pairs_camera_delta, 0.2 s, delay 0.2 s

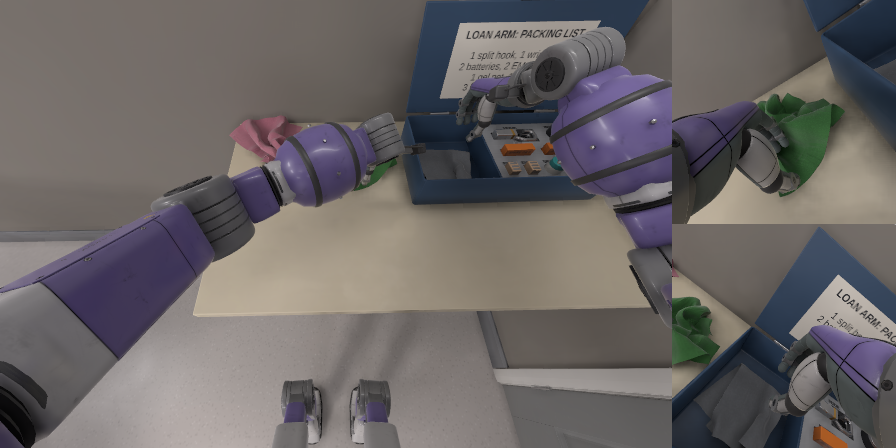R 287 -211 553, -1 45 89, -10 -89 45, 35, tips 15 22 124, 21 72 125, 4 72 125, -13 72 121. L 66 -132 646, 0 50 86, 21 85 -49, 40, tips 15 -19 125, 21 -74 125, 4 -74 126, -12 -75 122. Base. Head 0 60. Camera 1286, 0 -50 -87

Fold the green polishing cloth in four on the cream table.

R: position x=+0 y=+0 z=+0 thumb thumb_x=+0 thumb_y=+0 thumb_z=+0 index index_x=+0 index_y=+0 index_z=+0 middle middle_x=+0 middle_y=+0 middle_z=+0 ring ring_x=+0 ring_y=+0 ring_z=+0 | L: position x=+0 y=+6 z=+12 grip=-1 thumb thumb_x=+0 thumb_y=+0 thumb_z=-1 middle middle_x=+0 middle_y=+0 middle_z=+0 ring ring_x=+0 ring_y=+0 ring_z=+0
